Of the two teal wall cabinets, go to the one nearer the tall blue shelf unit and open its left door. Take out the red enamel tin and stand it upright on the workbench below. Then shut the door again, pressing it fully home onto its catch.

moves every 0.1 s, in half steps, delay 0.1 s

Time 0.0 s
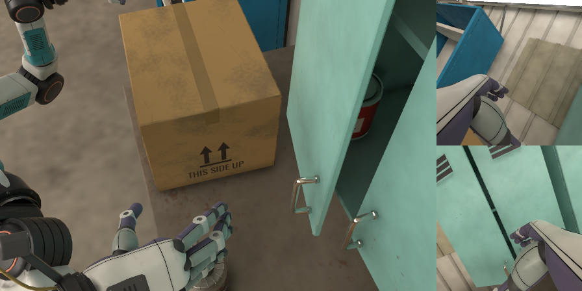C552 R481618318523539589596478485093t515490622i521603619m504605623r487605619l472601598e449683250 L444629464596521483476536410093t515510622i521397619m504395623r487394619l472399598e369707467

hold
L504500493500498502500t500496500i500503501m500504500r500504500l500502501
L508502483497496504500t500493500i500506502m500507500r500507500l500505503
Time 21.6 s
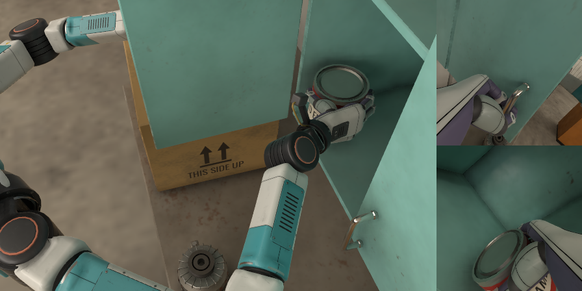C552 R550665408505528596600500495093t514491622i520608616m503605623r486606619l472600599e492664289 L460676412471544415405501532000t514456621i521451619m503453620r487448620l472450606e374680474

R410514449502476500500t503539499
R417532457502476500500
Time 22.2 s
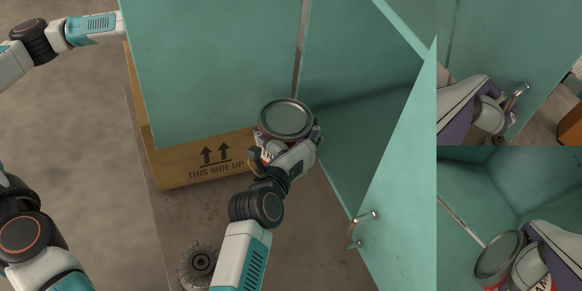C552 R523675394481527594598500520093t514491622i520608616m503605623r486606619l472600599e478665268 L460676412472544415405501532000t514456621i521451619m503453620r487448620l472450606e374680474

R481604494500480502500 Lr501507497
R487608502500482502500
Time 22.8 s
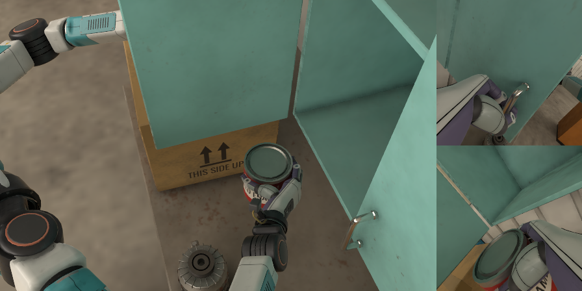C552 R518711393461527588592500540093t513491622i520608616m503605623r486606619l472600599e482669273 L460676412471544415405501532000t514456621i521451619m503453620r487448620l472450606e374680474

R503604507500492500500e537524557
R505602507500494500500
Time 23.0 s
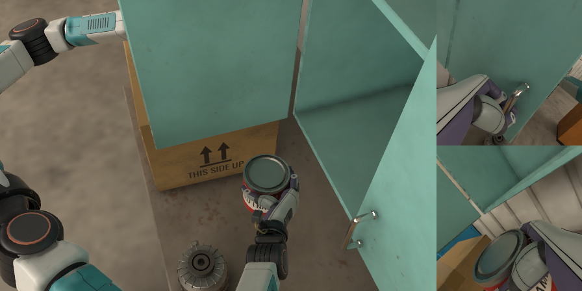C552 R518723394458527587590500544093t513491622i520608616m503605623r486606619l472600599e486672279 L460676412471544415405501532000t514456621i522451619m503453620r487448620l472450606e374679474

R503604507500494500500
R503602507500494500500 Lt510463476
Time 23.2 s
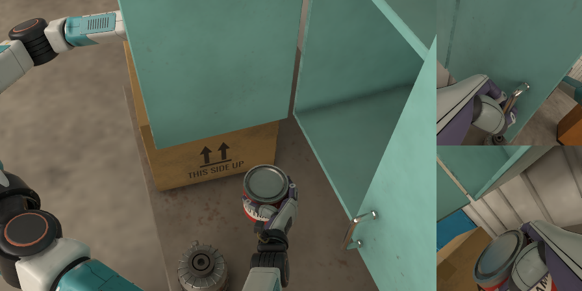C552 R518735394455527585589500546093t513491622i520608616m503605623r486606619l472600599e490675285 L460676412472544415405501532000t514456621i522451619m503453620r487448620l472450606e374680474

R501602506t504537499r502486504
R501598504500498500500
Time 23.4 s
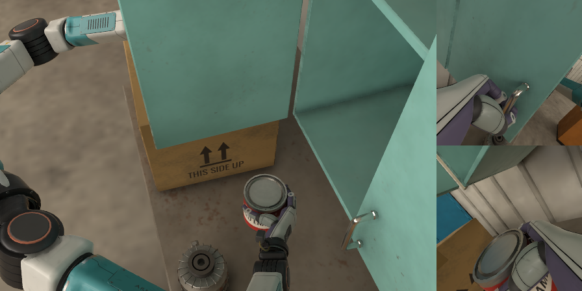C552 R518747395453527584587500549093t513491622i520608616m503605623r486606619l472600599e493680292 L460676412472544415405501532000t514456621i522451619m503453620r487448620l472450606e374680474

R502596502
R502586502 Lm502507496
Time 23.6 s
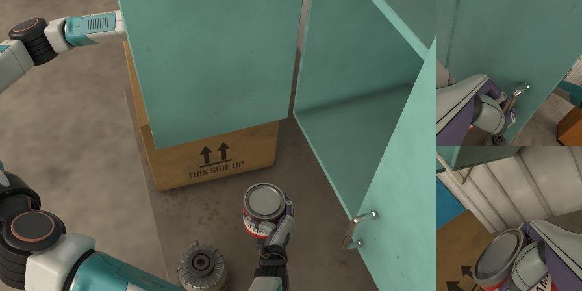C552 R518758396452527584587500549093t513491622i520608616m503605623r486606619l472600599e494687299 L460676412472544415405501532000t514456621i522451619m503453621r487448620l472450606e374680474

R502574502500500500500
R502558500
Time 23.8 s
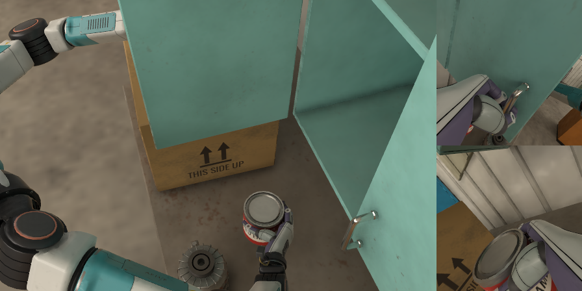C552 R518769396452527584587500550093t513491622i520608616m503605623r486606619l472600599e494694305 L460676412472544415405501532000t514456621i522451619m503453621r487448620l472450606e374680474

R500546498
R502536498
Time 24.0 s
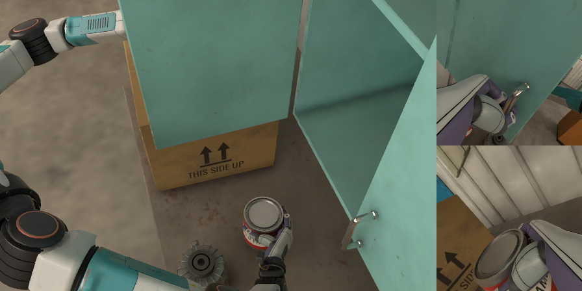C552 R518776396452526584587500550093t514491622i520608616m503605623r486606619l472600599e493700310 L460676412472544415405501532000t514456621i522451619m503453621r487448620l472450606e374680474

R502530500
R500524500
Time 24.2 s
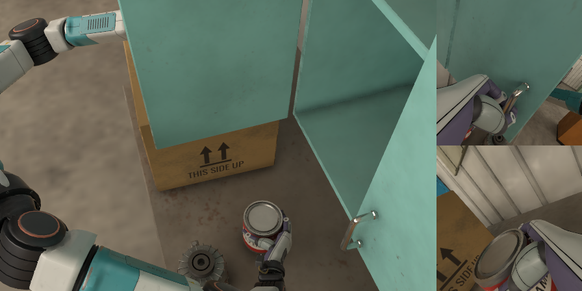C552 R519781396452526584587500550093t514491622i520608616m503605623r486606619l472600599e491703312 L460676412472544415405501532000t514456621i522451619m503453621r487448620l472450606e374680474

R500520500
R502512498
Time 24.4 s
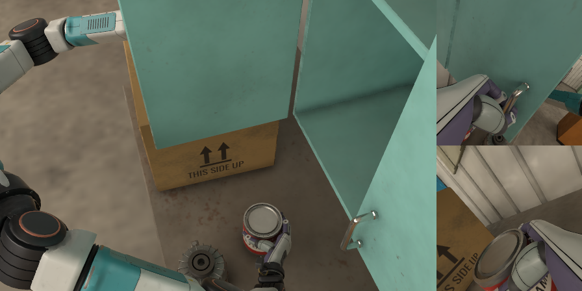C552 R518784396452526584587500550093t514491622i520608616m503605623r486606619l472600599e490706314 L460676412472544415405501532000t514456621i522451619m503453621r487448620l472450606e374680474

R499512496
hold
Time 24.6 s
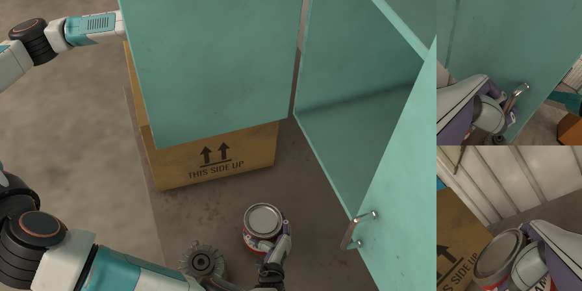C552 R519785397452526584587499550093t516491622i521607616m504605623r488606619l472600599e490708316 L460676412472544415405501532000t514455621i522451619m503453621r487448620l472450606e374680474

Rt499537499i498481504r500486504
hold
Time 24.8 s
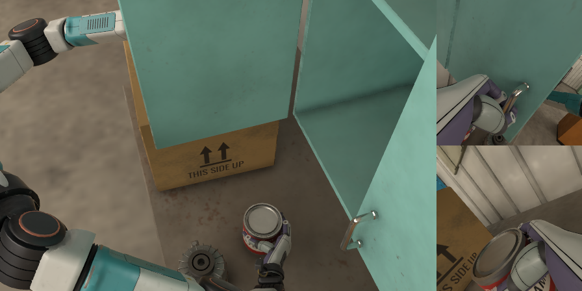C552 R519785397453526584587498550093t517491622i522607616m505605623r488605619l472600599e490708316 L460676412472544415405501532000t514455621i522451619m503453621r487448620l472450606e374680474

hold
Rt497537499r500487503 L502500500500500500500
hold
